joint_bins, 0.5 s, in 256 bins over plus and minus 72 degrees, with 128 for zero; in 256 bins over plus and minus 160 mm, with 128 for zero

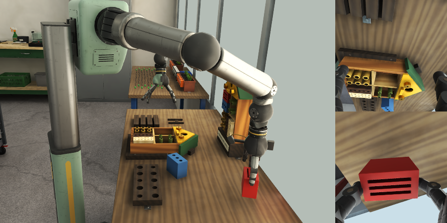R joints 77 73 -102 83 -64 -1 48, 456 -545 125, 1 0 -100, 62 78 1, 77, tips 0 -50 145, 23 91 139, 0 45 147, -23 91 139. L joints 90 52 -112 115 -57 3 -47, 427 180 182, -9 -29 -95, 96 -29 0, 126, tips 0 76 145, 23 -102 130, 0 -74 147, -23 -102 129. Torso joints 901. Base. Camera -209 -1212 659, 41 85 -33, 90 -43 4

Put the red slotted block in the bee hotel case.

137 127 129 161 115 118 154 126 128 128 128 128 123 130 128 128 128 128 123 131 128 128 128 128 128 128 128 255 128 128 128 128 128 128 128 128 128 128 128 128 128 128 128 128
